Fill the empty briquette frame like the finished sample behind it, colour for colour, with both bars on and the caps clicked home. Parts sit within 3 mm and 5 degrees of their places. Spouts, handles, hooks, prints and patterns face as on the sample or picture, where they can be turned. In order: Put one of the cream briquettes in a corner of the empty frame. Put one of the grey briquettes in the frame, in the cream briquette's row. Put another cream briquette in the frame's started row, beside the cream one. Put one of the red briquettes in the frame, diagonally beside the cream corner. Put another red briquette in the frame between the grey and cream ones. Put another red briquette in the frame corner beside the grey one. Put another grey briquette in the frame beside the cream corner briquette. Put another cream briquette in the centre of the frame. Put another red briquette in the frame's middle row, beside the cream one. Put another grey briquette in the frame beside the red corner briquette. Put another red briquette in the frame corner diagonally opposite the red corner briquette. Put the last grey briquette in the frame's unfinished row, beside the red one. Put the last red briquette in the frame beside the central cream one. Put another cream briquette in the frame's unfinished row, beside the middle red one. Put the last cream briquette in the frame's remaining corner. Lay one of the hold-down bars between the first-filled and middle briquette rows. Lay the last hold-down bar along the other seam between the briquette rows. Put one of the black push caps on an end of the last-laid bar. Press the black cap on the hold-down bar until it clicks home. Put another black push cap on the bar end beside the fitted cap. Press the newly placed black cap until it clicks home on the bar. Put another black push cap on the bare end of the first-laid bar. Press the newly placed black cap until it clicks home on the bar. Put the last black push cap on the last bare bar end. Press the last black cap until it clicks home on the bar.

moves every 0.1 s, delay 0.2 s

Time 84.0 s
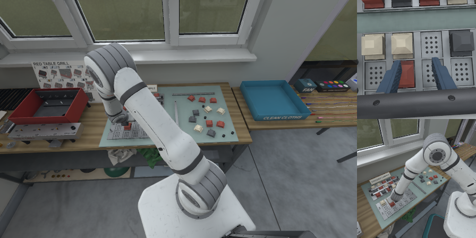C552 R422677391499588548599496511047e458546332 E473552

R532497519494494495500
R530498518494494496500
R529498517494495496500
R528497517495495496500
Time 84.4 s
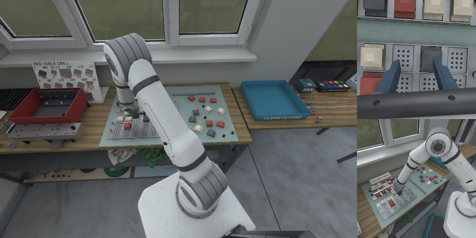C552 R436676400501592540598491520053e468544338 E473552

R527498516495495496500
R528498516495494497500
R529498517494494497500
R531497519494494496500
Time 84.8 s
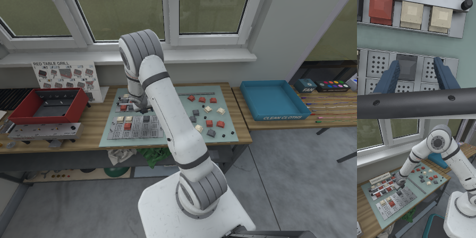C552 R447675406503594533595488527053e475544343 E473552

R533498520493494496500
R537498522493493496500
R541498525492492496500
R545499527491491496500
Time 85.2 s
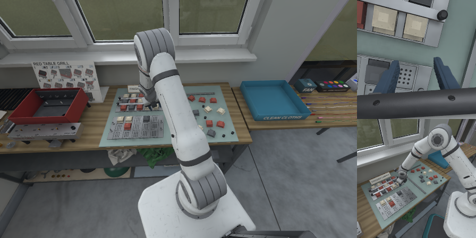C552 R459674414505597525593486535053e481545347 E473552

R547500528491491496500
R548501528491491496500
R547501528490490496500
R547502528490490497500
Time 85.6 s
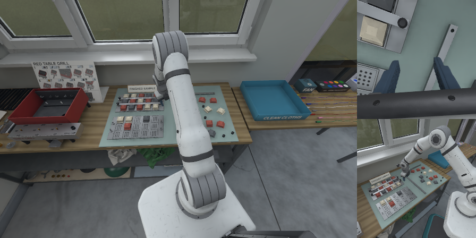C552 R480674427508599513586487550053e493551356 E473552

R548504529490491497500
R548505529491491497500
R548506528490491498500
R546506527490491498500
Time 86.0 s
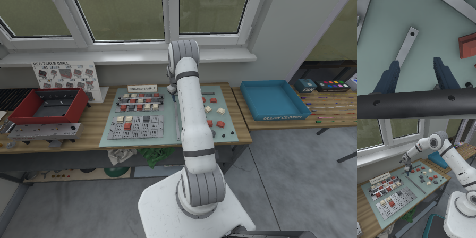C552 R499676439511599499578491563053e503562366 E473552

R542506525492492498500
R535505521493493498500
R524503514495495499500
R515502508
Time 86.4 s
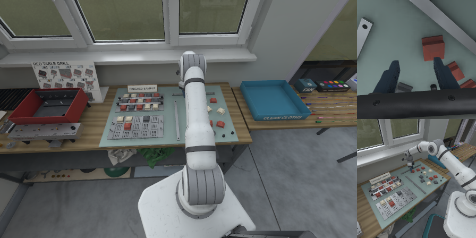C552 R515678448514598489570498571053e510574372 E473552

R507501504499499500500
hold
hold
hold
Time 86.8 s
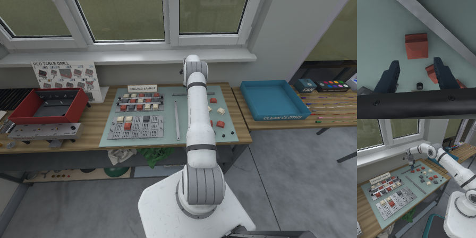C552 R520678452515598486568501574053e514583375 E473552

hold
hold
R499503501
R499508502
R500514502
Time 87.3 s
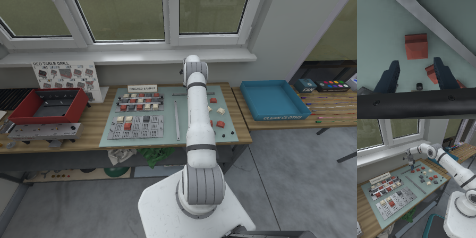C552 R520679451515598486568500574053e514583375 E473552

R500518502
R500518500
R500515500
R500509500
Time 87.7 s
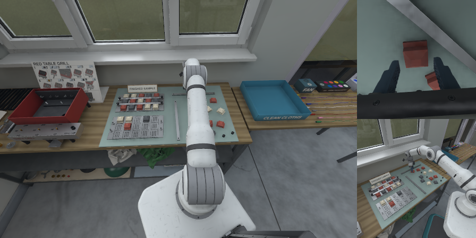C552 R520686452515598486568500574053e514589376 E473552

R500506500
hold
hold
R500500500500500500478
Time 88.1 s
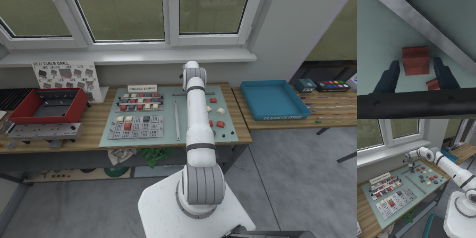C552 R520689452515598486568500574053e514591377 E473552

hold
hold
hold
hold
hold
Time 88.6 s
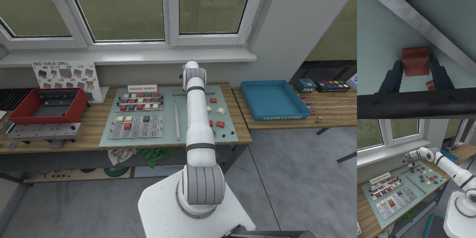C552 R520689452515598486568500574040e514592377 E473552

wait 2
R500494499
R500488499
R495477497501501500500
R488471493501503500500
R473473485500506500500
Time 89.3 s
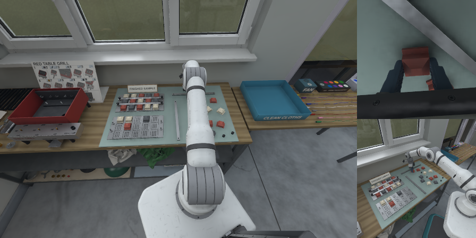C552 R520686452515598486568500573039e513587376 E473552

R460480478500509500500
R451488474500511500500
R450492472500512500500
R450495472500512501500
